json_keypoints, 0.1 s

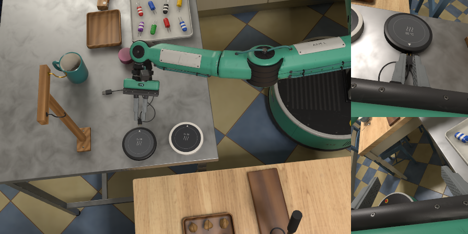R 596 -19 971, -19 85 -50, 93 0 -36, 110. L 831 474 883, 4 85 -53, 100 1 9, 13. Camera 606 928 2011, 9 -38 -92, -99 -8 -6
{"right": {"points": [618.1, -120.7, 1031.0, 535.0, -18.7, 994.6, 656.4, -19.2, 948.2]}, "left": {"points": [825.8, 372.9, 946.9, 847.1, 474.6, 884.7, 814.3, 474.4, 881.9]}}

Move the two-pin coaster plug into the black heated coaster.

{"right": {"points": [618.2, -120.3, 1031.1, 535.1, -18.4, 994.6, 656.5, -18.8, 948.2]}, "left": {"points": [825.0, 378.7, 944.6, 843.1, 480.4, 882.1, 816.6, 480.2, 879.8]}}
